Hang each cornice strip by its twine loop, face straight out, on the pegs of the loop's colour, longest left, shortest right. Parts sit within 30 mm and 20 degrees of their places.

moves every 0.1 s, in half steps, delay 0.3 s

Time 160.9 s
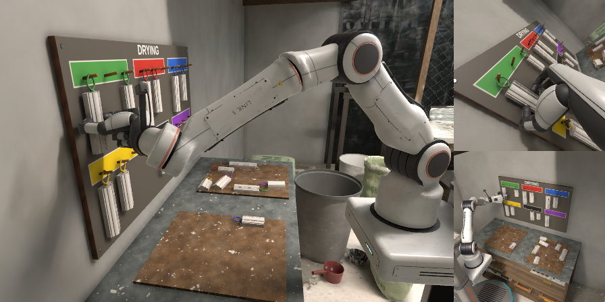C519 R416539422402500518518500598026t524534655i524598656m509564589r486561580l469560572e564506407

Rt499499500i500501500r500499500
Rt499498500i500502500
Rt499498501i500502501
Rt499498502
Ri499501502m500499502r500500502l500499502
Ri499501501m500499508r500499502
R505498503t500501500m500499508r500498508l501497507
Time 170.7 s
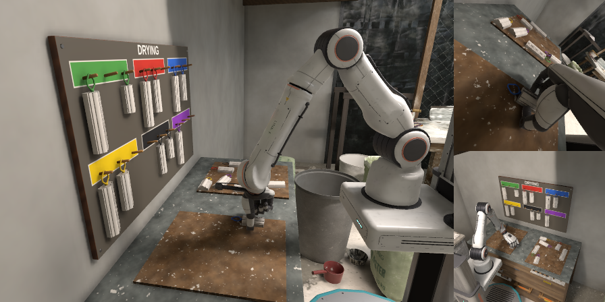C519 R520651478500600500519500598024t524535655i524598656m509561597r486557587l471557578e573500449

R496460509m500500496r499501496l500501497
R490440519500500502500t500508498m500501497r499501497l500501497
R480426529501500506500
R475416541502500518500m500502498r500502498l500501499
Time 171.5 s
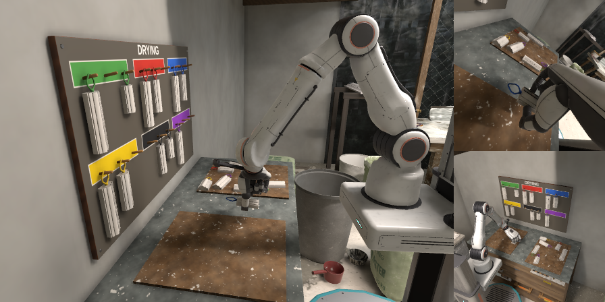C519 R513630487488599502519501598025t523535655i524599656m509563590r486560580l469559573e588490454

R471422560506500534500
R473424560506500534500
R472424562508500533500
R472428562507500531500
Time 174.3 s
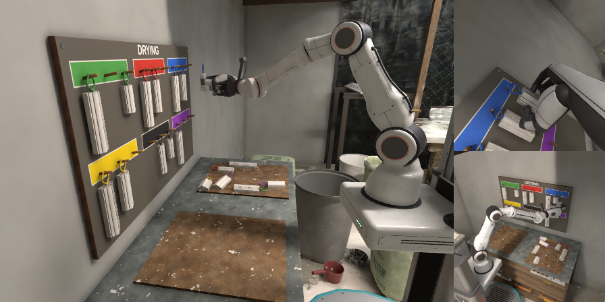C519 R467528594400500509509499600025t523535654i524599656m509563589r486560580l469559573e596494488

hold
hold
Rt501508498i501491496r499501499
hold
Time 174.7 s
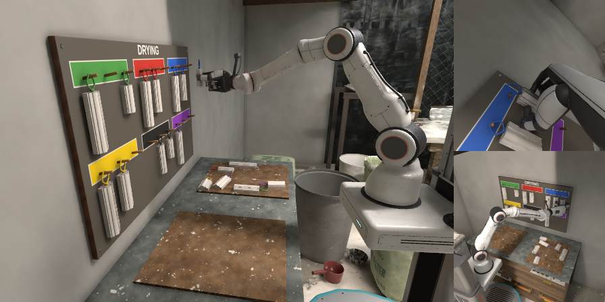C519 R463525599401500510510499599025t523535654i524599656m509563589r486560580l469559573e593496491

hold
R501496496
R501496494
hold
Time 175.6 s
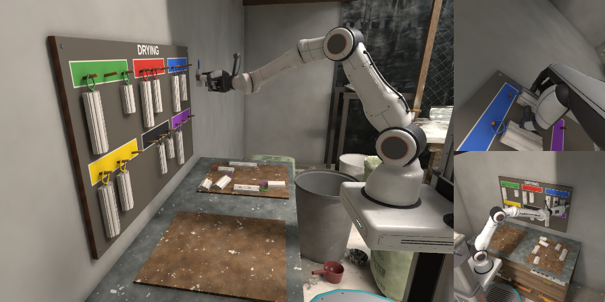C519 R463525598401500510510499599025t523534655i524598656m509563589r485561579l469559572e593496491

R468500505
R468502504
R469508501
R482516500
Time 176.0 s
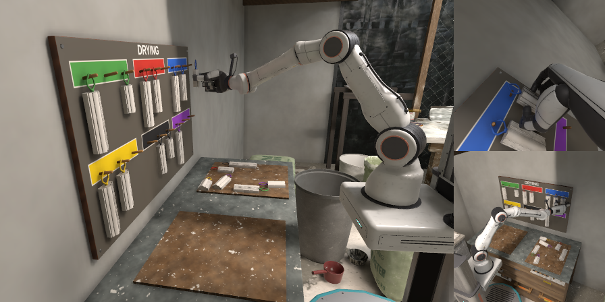C519 R457526600400500509509500600025t523534655i524598655m509563589r485561579l469559572e589500494

R492520500
R500510500500500500500
hold
hold
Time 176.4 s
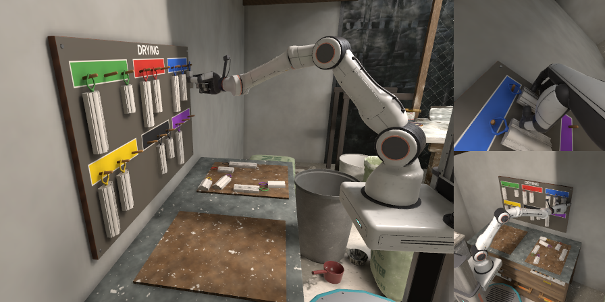C519 R451529600400500509509500600025t523534655i524598655m509563589r485561579l469559572e585504496

Rt501506498i501494498
Rt500502500i500498500
Rt500499500i500501500
Ri500501500
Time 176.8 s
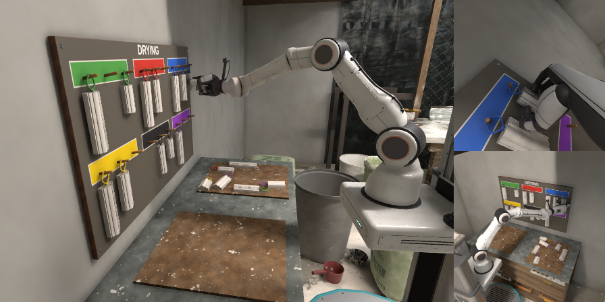C519 R451530601400500509509500600026t523534655i524598655m509563589r485561579l469559572e585504496

Rt500498499i500502500
Rt499498500i499502502
Rt499498501
Rt500499502m500499502r500499502l500499502
R503496497m500499508l500499504
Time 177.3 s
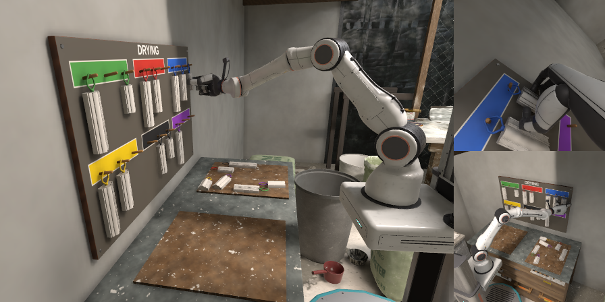C519 R451530601400500509509500600030t523531654i523601656m509563589r485561579l469559572e585504496

R505496497m500499508r500497508l500498504
Rm500500509r500498506l501498508
Rm500500508
R503498497m499500506r500500503l501501504
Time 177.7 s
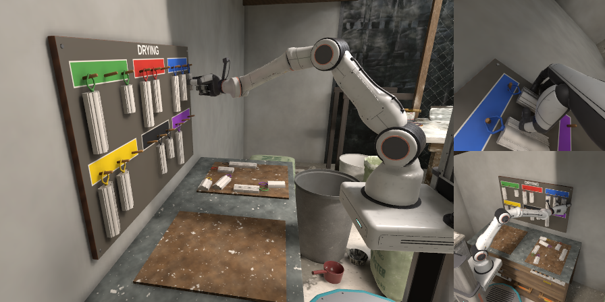C519 R452530601400500509509500600030t523530656i523602658m509562596r485559583l468558576e585504496

Rm499500504r500500503l501500502
Rm500500502r500500503l501500502
Rr500500503
Rr500500503l501499501
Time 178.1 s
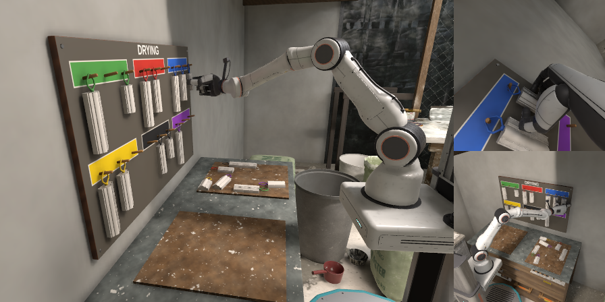C519 R452530600400500509509500600030t523530656i523602658m508562604r486558589l469557582e585503496

R511498495t499499504i499502504
R527500492497502497500r500500502
R545506489496502493500t499499503
R558512486495502487500
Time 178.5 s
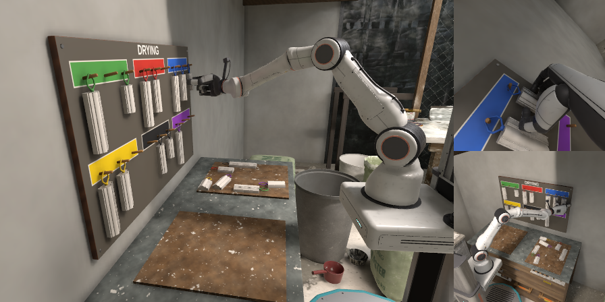C519 R452530600400500509509500600031t523530657i523602659m509562605r486557593l470556584e586503495

R560528486492502477500
R554538485491500471500
R547550489492498467500
R540558495492498467500
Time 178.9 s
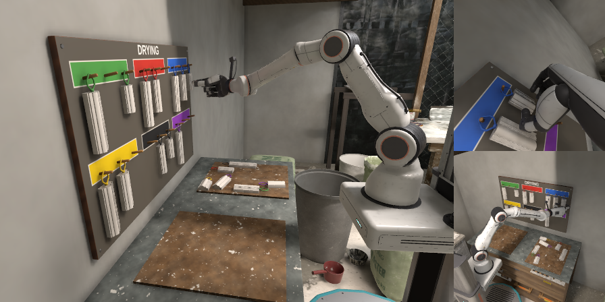C519 R463535598401511511512504599033t522529660i522604662m509562605r486557594l470555584e593496491

R534566494492498465500
R528572495492498465500
R526578496490496467500
R524584498490498465500
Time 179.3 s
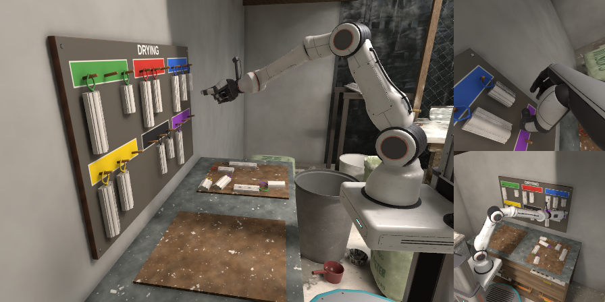C519 R472549597407535509512507599033t522529660i522604662m509562605r486557594l470555584e597493489

R525588500492498465500
R523588503494498465500
R523590503492500465500
R522590505492500467500
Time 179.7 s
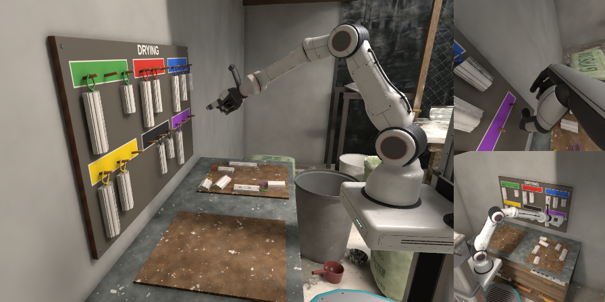C519 R478569597418558504513510599033t522529660i522604662m509562605r486557594l470555584e596495491

R522588505494498466500
R522592505494498465500
R520588507496500464500
R522590507496500464500
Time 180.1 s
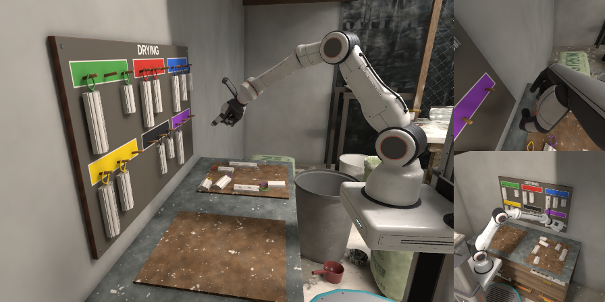C519 R484590598436577500515512598033t522529660i522604662m509562605r486557594l470555584e590501496

R520586507498500466500
R518584508498500466500
R516582506499502463500
R514578507502502465500
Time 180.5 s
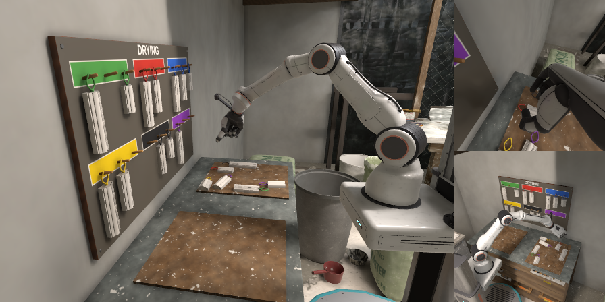C519 R489610600458591497517511598033t522529660i522604662m509562605r486557594l470555584e583510502

R509570504504502464500
R509568502506502464500
R504558501505502470500
R502548501504502481500
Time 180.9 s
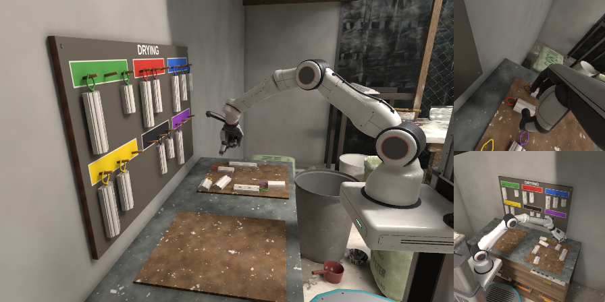C519 R493628602483599497521506598033t522529660i522604662m509562605r486557594l470555584e573524507

R502530500504500489500
R501512498
hold
hold
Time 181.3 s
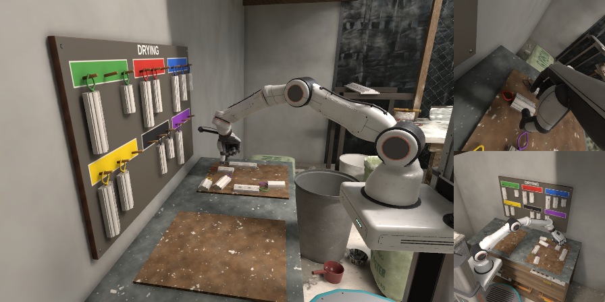C519 R495639603500600500523500597033t522529660i522604662m509562605r486557594l470555584e567537508

hold
R501510498500502500500
R501522498
R503534497500502500500
R501536498
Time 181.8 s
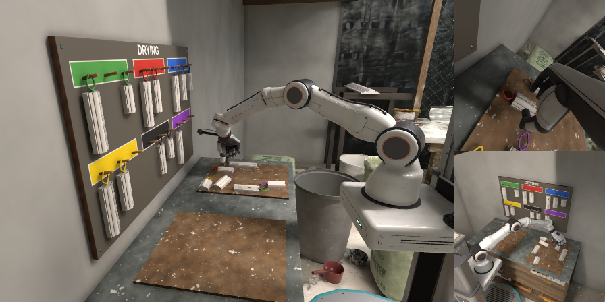C519 R495640603500600500523500597033t522529660i522604662m509562605r486557594l470555584e566538508

R501534498
R501526498
R501510498
R501504498i500501500
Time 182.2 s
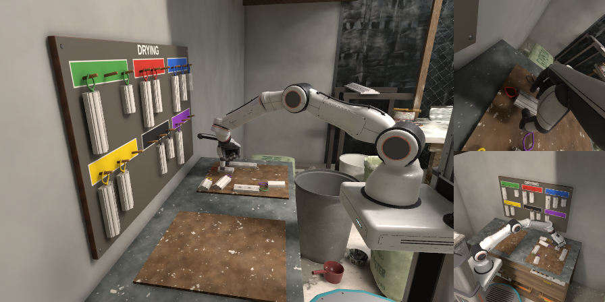C519 R495647603500600500524500597033t522529660i522604662m509562605r486557594l470555584e565543509

hold
Rt501500500
R503504497t502502495i501498495
Rt503508495i502492496
R501504498t502512496i502489497
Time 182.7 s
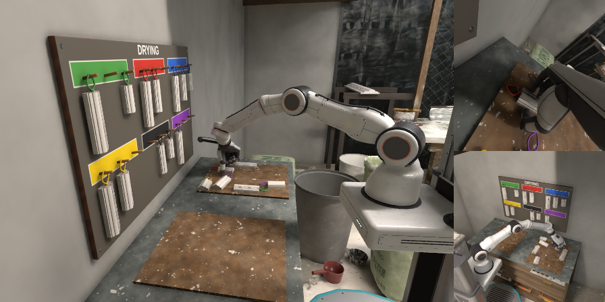C519 R495649603500600500524500597033t521529660i522604661m509562605r486557594l470555584e565543509

Rt500502501i500498500m500500499r500500499
R501500498t499504500i500497499m500499495r500500496l500500497
Rt500507499i501494498l501500496
R503502497m500500495r500500496l501501496
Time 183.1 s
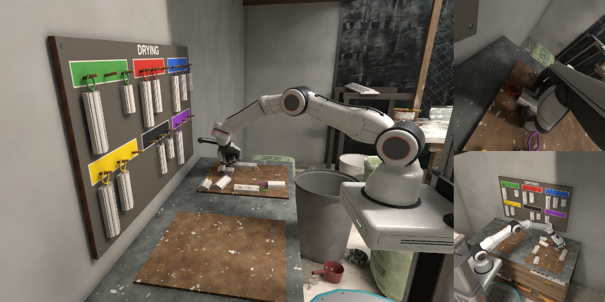C519 R495650603500600500524500597025t523534656i524599658m509562605r486557594l470555584e565544509

Rt502509495i502491496m500500495r500500496l501501496
Rr500501496
Rm500500496r500501496l500501497
Ri501492497m500500496r500501496l500501497
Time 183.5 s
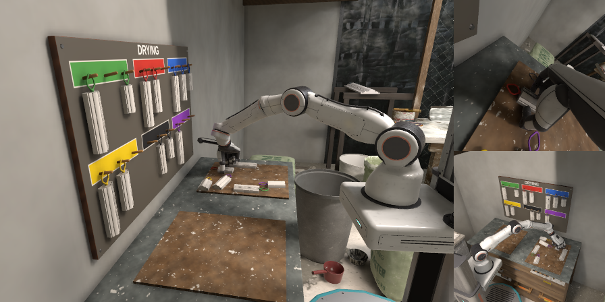C519 R495651603500600501524499597025t523534657i524599657m509562599r486557589l470556580e565544509

R501496498
R501480496500500502500t500508498m500500496r500501496l500501497
R500460492499500504500
R497434486498498509500m500501497r500501497l500501498
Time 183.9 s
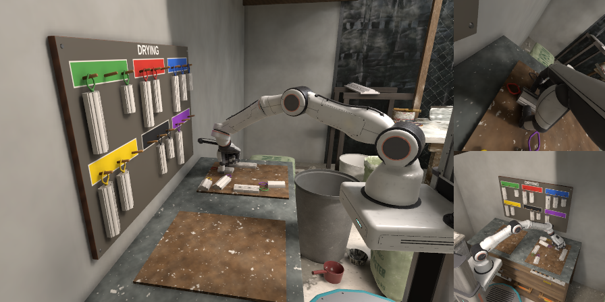C519 R495651603500600500524499597024t524534654i524598656m509562594r486558584l470557576e565544509

R495422481495496514500m500502498r499502498l500501498
R493410471493494520500
R491406463492494525500
R490404459492494529500
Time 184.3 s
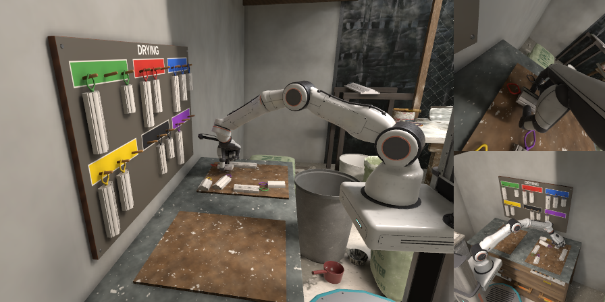C519 R494642601496600499523502597025t524534654i524598656m509562590r486559580l469559573e568533507

R490406457493492530500
R489410455493494532500
R486412452494494534500
R486412450494494534500
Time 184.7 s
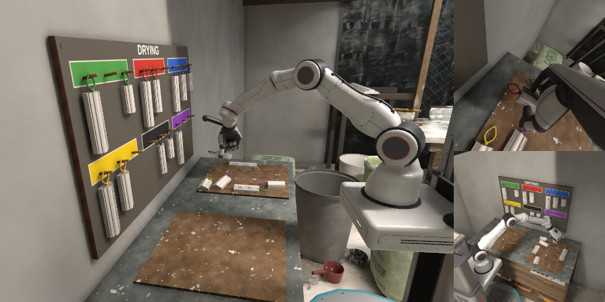C519 R491622592477597494517510598025t524534654i524598656m509564589r485560580l469559572e578513501

R486414450496496536500
R484416448498498535500
R483418446498498535500
R481418445501498537500
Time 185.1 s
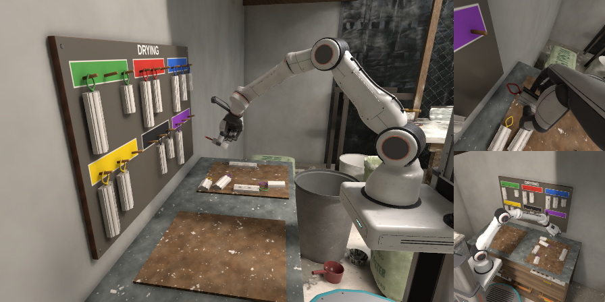C519 R487603582454588489509517598025t523534654i524598656m509564589r485560580l469559572e589499492

R481418445503498536500
R478420444503500536500
R478422442504500536500
R476428442506500534500
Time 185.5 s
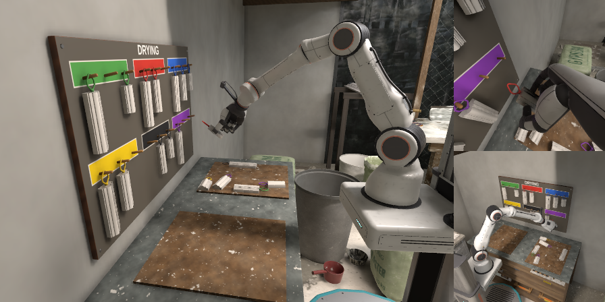C519 R481585571432573489503518598025t523534654i524598656m509564589r485560580l469559572e598490482

R475434446505502530500
R472434445505504528500
R472432443507504529500
R470428441507506531500
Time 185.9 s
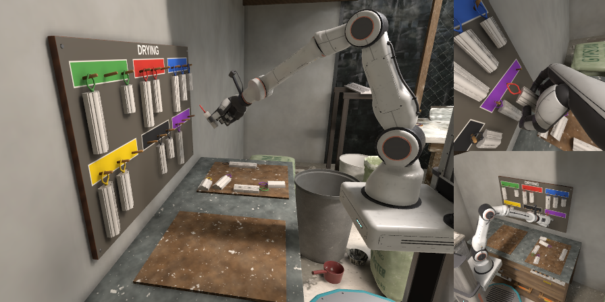C519 R476568560416554492499514599025t523534654i524598656m509564589r485560580l469559572e605485474

R468428444507506531500
R466428444507506529500
R466430444507506529500
R462432445507506527500
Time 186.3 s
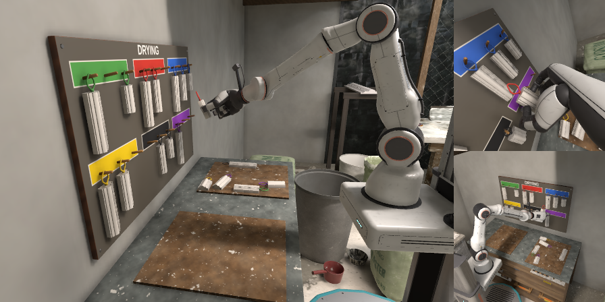C519 R469553548406535498501509600025t523535654i524598656m509564589r485560580l469559572e608483468

R459436448507508527500
R458440454506508525500
R458450461505508521500
R459460475504506516500
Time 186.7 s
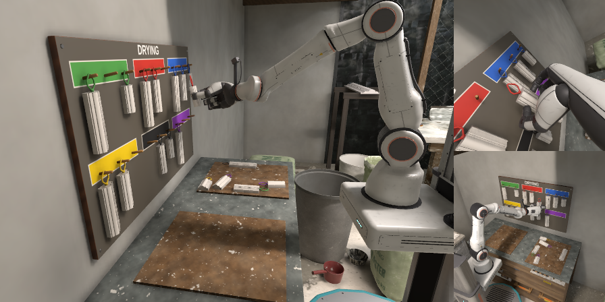C519 R461537537401515504505504600025t523534654i524598656m509564589r485560580l469559572e607483464

R464478486502502510500
R479488497501500506500
R494494499
R502496500
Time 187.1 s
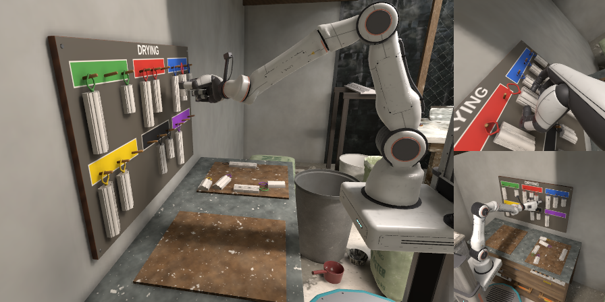C519 R452527530401502510510502599025t523534654i524598656m509564589r485560580l469559572e600485464

hold
hold
hold
hold
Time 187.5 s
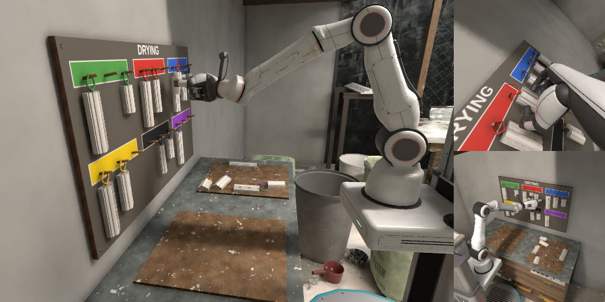C519 R450526529401500510510502599025t523534654i524598656m509564589r485560580l469559572e599486464

R504498501
hold
hold
R490498502
R475498506
